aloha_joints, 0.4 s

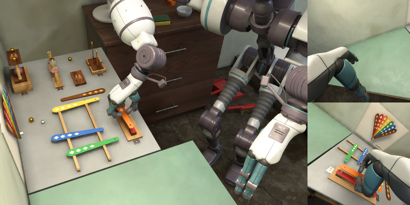R joints -22 130 48 125 60 -74 107, 692 -249 53, -2 -3 -100, 89 -46 0, 5, tips 24 39 133, 27 74 136, 9 54 83. L joints 110 52 -47 109 62 -97 43, 772 273 250, 0 0 -100, -100 0 0, 119, tips 22 14 152, 30 -130 154, 6 -130 154. Torso joints 290. Base. Camera 1324 327 920, -60 -41 -68, -60 80 5
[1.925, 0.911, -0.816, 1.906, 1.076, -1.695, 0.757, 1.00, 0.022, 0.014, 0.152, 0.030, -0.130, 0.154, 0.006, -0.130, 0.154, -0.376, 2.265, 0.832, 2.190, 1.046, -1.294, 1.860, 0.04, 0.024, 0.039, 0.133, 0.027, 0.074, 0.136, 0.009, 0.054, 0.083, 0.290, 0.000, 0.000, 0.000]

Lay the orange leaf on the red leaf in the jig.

[1.925, 0.911, -0.816, 1.906, 1.076, -1.695, 0.758, 1.00, 0.022, 0.014, 0.152, 0.030, -0.130, 0.154, 0.006, -0.130, 0.154, -0.381, 2.271, 0.831, 2.187, 1.051, -1.301, 1.865, 0.00, 0.025, 0.043, 0.132, 0.028, 0.070, 0.134, 0.009, 0.054, 0.083, 0.290, 0.000, 0.000, 0.000]
